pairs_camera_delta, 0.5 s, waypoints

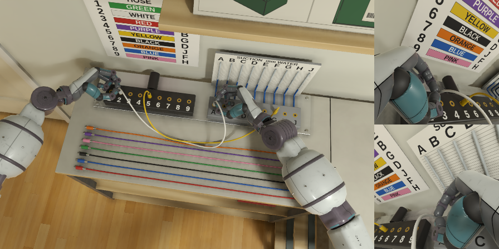R 99 -78 1114, -87 3 49, 15 -93 33, 0, tips 21 49 133, 28 66 136, 9 54 88. L -241 -124 1137, 87 28 41, -14 93 -34, 0, tips 24 -49 134, 28 -66 135, 9 -55 79. Base. Camera 1094, -1 -35 -94

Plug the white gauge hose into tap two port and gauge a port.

R: position x=-2 y=+1 z=+10 rotation rx=-0.8 ry=+0.2 rz=-0.2 thumb thumb_x=+3 thumb_y=+6 thumb_z=-2 index index_x=+0 index_y=-4 index_z=-2 middle middle_x=+0 middle_y=+0 middle_z=+0 | L: position x=-1 y=+4 z=+15 rotation rx=-0.6 ry=-0.3 rz=+0.1 thumb thumb_x=+4 thumb_y=-23 thumb_z=-15 index index_x=+4 index_y=+20 index_z=-13 middle middle_x=+0 middle_y=+0 middle_z=+1
